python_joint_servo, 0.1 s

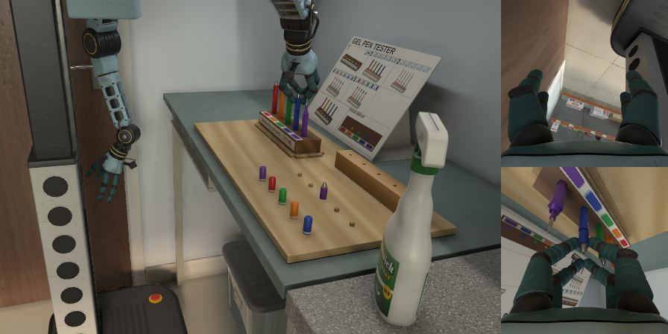R joints 90 56 -112 107 81 -43 -86, 500 -168 1061, 27 33 -91, -77 64 0, 9, tips 18 -13 131, 19 12 131, -19 5 131, -19 -7 131. L joints -12 21 -51 44 -147 48 -46, -20 283 643, -51 8 -86, 27 -93 -25, 112, tips 19 66 131, 19 -66 131, -19 -66 131, -19 66 131. Torso joints 899. Base. Camera 15 -1149 1323, 32 86 -40, 94 -32 5
right.servo_j([1.568, 0.970, -1.963, 1.869, 1.419, -0.756, -1.507])
right.gripper.move(0.009)
right.move_thumb(0.018, -0.013, 0.131)
right.move_index(0.019, 0.012, 0.131)
right.move_middle(-0.019, 0.005, 0.131)
right.move_ring(-0.019, -0.007, 0.131)
left.servo_j([-0.216, 0.374, -0.885, 0.771, -2.565, 0.846, -0.800])
left.gripper.move(0.112)
left.move_thumb(0.019, 0.066, 0.131)
left.move_index(0.019, -0.066, 0.131)
left.move_middle(-0.019, -0.066, 0.131)
left.move_ring(-0.019, 0.066, 0.131)
torso.move(0.899)
base.move(0.000, 0.000, 0.000)

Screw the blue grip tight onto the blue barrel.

right.servo_j([1.571, 0.972, -1.967, 1.902, 1.315, -0.769, -1.300])
right.gripper.move(0.000)
right.move_thumb(0.018, -0.009, 0.129)
right.move_index(0.019, 0.004, 0.129)
right.move_middle(-0.019, -0.002, 0.128)
right.move_ring(-0.019, -0.002, 0.128)
